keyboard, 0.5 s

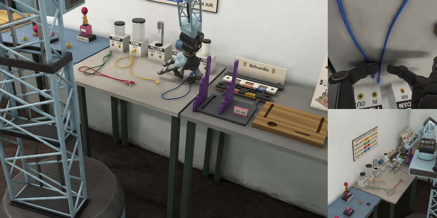R 129 819 1650, -3 92 38, -92 -18 36, 20, tips 0 -22 157, 30 125 157, 0 21 160, -30 125 157. Camera 830, 1 52 86, 100 -3 0

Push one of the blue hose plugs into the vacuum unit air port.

> a19 s48 i1 e2 l1
